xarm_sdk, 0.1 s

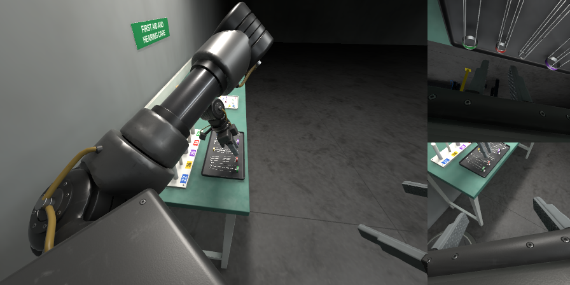R 414 -41 287, 34 72 -61, 94 -21 28, 110. L 533 371 75, 33 -36 -87, 75 66 1, 33. Camera 109 62 544, 53 55 -64, 72 -69 0
right.set_servo_cartesian([414.0, -41.3, 286.8, 155.6, -48.0, 95.8])
right.set_gripper_position(850)
left.set_servo_cartesian([532.5, 370.7, 75.4, 179.6, 29.1, 131.2])
left.set_gripper_position(255)

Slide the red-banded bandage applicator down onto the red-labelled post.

right.set_servo_cartesian([413.6, -41.6, 287.0, 155.6, -48.0, 95.8])
left.set_servo_cartesian([532.2, 370.8, 66.5, 179.7, 29.1, 131.6])
